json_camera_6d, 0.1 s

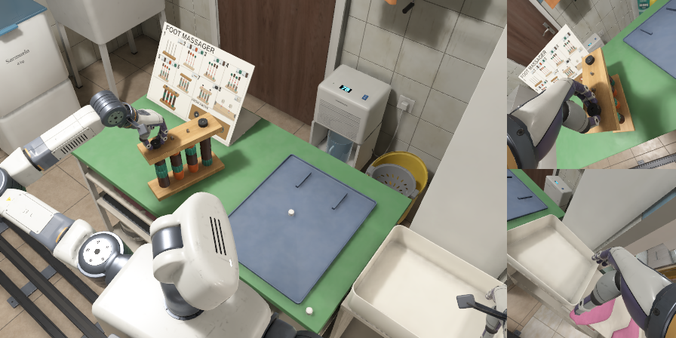R 481 311 938, 0 65 76, 48 -67 57, 96, tips 15 -12 123, 21 106 124, 4 106 125, -13 107 122, -28 104 102. L -288 -77 1338, -1 65 76, -63 58 -51, 22, tips 14 -28 124, 24 -65 125, 6 -65 125, -10 -40 58, -21 -40 53. Base. Camera 1186, 0 -65 -76
{"right": {"position": [0.481, 0.311, 0.938], "rotation": [-0.879, -0.365, 0.306, 0.476, -0.669, 0.571], "gripper": 0.096, "thumb": [0.015, -0.012, 0.123], "index": [0.021, 0.106, 0.124], "middle": [0.004, 0.106, 0.125], "ring": [-0.013, 0.107, 0.122], "little": [-0.028, 0.104, 0.102]}, "left": {"position": [-0.288, -0.077, 1.338], "rotation": [0.777, 0.482, -0.404, -0.629, 0.582, -0.515], "gripper": 0.022, "thumb": [0.014, -0.028, 0.124], "index": [0.024, -0.065, 0.125], "middle": [0.006, -0.065, 0.125], "ring": [-0.010, -0.040, 0.058], "little": [-0.021, -0.040, 0.053]}, "base": [0.000, 0.000, 0.000]}

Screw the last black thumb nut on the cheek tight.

{"right": {"position": [0.482, 0.311, 0.938], "rotation": [-0.880, -0.364, 0.306, 0.476, -0.669, 0.571], "gripper": 0.096, "thumb": [0.015, -0.012, 0.123], "index": [0.021, 0.106, 0.124], "middle": [0.004, 0.106, 0.125], "ring": [-0.013, 0.107, 0.122], "little": [-0.028, 0.104, 0.102]}, "left": {"position": [-0.288, -0.077, 1.338], "rotation": [0.394, 0.699, -0.597, -0.919, 0.294, -0.262], "gripper": 0.007, "thumb": [0.016, -0.039, 0.121], "index": [0.023, -0.059, 0.124], "middle": [0.006, -0.061, 0.124], "ring": [-0.010, -0.041, 0.057], "little": [-0.021, -0.041, 0.052]}, "base": [0.000, 0.000, 0.000]}
